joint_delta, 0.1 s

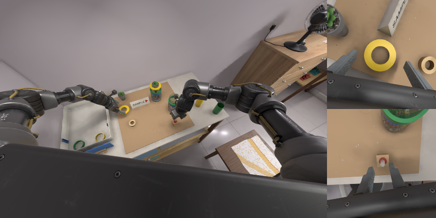R joints 69 11 -95 92 -72 -27 -52, 485 -36 935, 15 12 -98, 62 -78 0, 34. L joints 59 54 -95 76 -34 2 -119, 549 401 869, 29 -31 -91, -74 -68 0, 108. Torso joints 904. Base. Head 7 57. Camera 120 10 1586, 54 6 -84, 12 -99 0

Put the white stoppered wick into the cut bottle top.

R500500500501501499500500 L501499500499499500501500 B500500500
